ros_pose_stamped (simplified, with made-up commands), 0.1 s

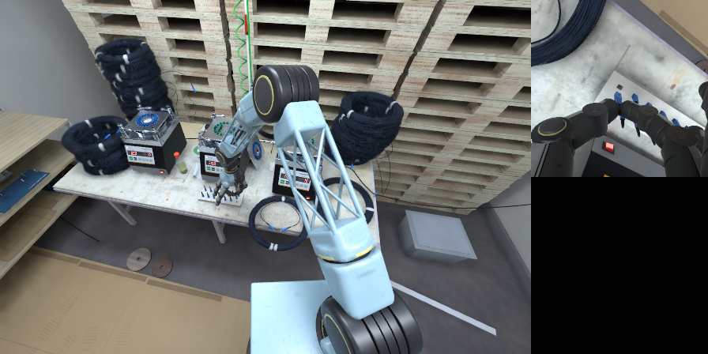R 670 331 106, 0 0 -100, -29 96 0, 0, tips 0 -12 175, 30 99 175, 0 10 177, -30 99 175. Base. Head -2 50. Camera 17 201 989, 65 -2 -76, -4 -100 0
pose: {position: {x: 0.6697, y: 0.3309, z: 0.1060}, orientation: {x: 0.149, y: -0.989, z: 0.001, w: 0.000}}
gripper: {position: 0.0000}
thumb: {thumb_x: 0.0000, thumb_y: -0.0124, thumb_z: 0.1748}
index: {index_x: 0.0303, index_y: 0.0989, index_z: 0.1750}
middle: {middle_x: 0.0000, middle_y: 0.0096, middle_z: 0.1770}
ring: {ring_x: -0.0303, ring_y: 0.0990, ring_z: 0.1750}
base: {forward: 0.0000, left: 0.0000, turn_left: 0.000}
head: {pan: -0.036, tilt: 0.865}

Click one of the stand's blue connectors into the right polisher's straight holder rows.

pose: {position: {x: 0.6697, y: 0.3311, z: 0.1269}, orientation: {x: 0.149, y: -0.989, z: 0.002, w: 0.002}}
thumb: {thumb_x: 0.0000, thumb_y: -0.0027, thumb_z: 0.1707}
index: {index_x: 0.0303, index_y: 0.0987, index_z: 0.1752}
middle: {middle_x: 0.0000, middle_y: -0.0051, middle_z: 0.1699}
ring: {ring_x: -0.0303, ring_y: 0.0988, ring_z: 0.1751}
base: {forward: 0.0001, left: 0.0000, turn_left: 0.000}
